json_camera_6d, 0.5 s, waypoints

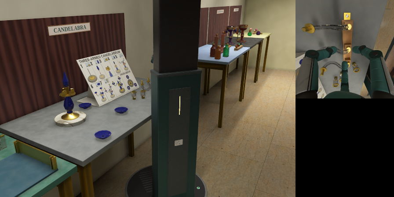R 86 -163 1816, 13 95 27, 44 19 -88, 48, tips 0 -32 152, 28 16 152, -28 16 152. Base. Camera 587, -2 -94 -35
{"arm": {"position": [0.086, -0.163, 1.816], "rotation": [0.887, -0.239, 0.396, 0.442, 0.189, -0.877], "gripper": 0.048, "thumb": [0.000, -0.032, 0.152], "index": [0.028, 0.016, 0.152], "middle": [-0.028, 0.016, 0.152]}, "base": [0.000, 0.000, 0.000]}

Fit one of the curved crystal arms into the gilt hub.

{"arm": {"position": [0.085, -0.137, 1.814], "rotation": [0.879, -0.244, 0.410, 0.458, 0.186, -0.869], "gripper": 0.040, "thumb": [0.000, -0.027, 0.152], "index": [0.024, 0.014, 0.152], "middle": [-0.024, 0.014, 0.152]}, "base": [0.000, 0.000, 0.000]}
